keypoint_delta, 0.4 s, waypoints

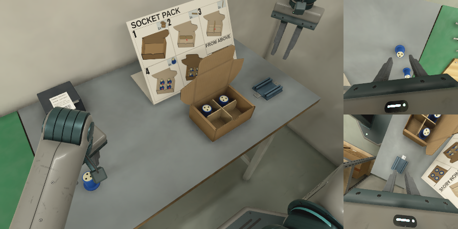R 369 512 683, 0 100 0, -82 0 58, 30. L -232 604 294, -20 97 16, -62 0 -78, 60. Base. Camera 694, 0 78 63, 100 0 0

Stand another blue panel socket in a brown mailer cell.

R500500500500500500500500500 L499552502500500501499500502 B500500500
